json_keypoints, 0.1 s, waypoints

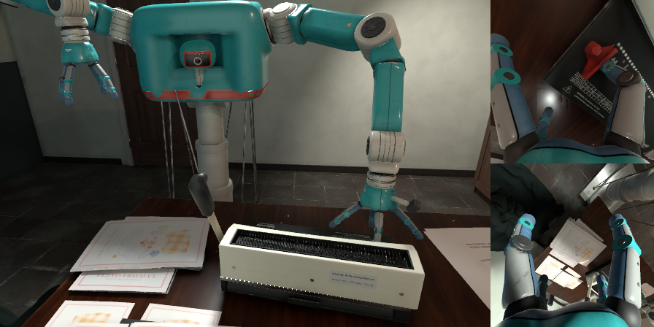R 391 -201 1127, 0 0 -100, 0 100 0, 126, tips 0 -73 123, 72 0 123, 0 72 123, -72 0 123. L 450 515 807, 10 -2 -99, 99 -11 10, 102, tips 0 57 123, 96 0 109, 0 -58 123, -96 0 109. Camera 1138 339 1252, -92 -17 -36, -17 98 -3
{"right": {"points": [390.7, -201.3, 1247.2, 390.5, -274.3, 1127.2, 390.6, -128.2, 1127.2], "thumb": [0.0, -72.6, 123.2], "index": [72.4, 0.0, 123.3], "middle": [0.0, 72.4, 123.3], "ring": [-72.4, 0.0, 123.3]}, "left": {"points": [437.5, 517.4, 926.5, 509.8, 507.9, 813.5, 389.7, 521.7, 800.9], "thumb": [0.0, 57.5, 123.1], "index": [95.9, 0.0, 108.7], "middle": [0.0, -57.5, 123.4], "ring": [-95.9, 0.0, 108.7]}}

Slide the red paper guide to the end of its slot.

{"right": {"points": [390.8, -200.7, 1247.9, 390.7, -273.8, 1127.8, 390.9, -127.7, 1127.9]}, "left": {"points": [439.1, 525.0, 926.4, 511.6, 514.0, 813.3, 390.5, 528.7, 800.7], "index": [96.7, 0.0, 108.0], "middle": [0.0, -58.4, 123.0], "ring": [-96.7, 0.0, 108.0]}}
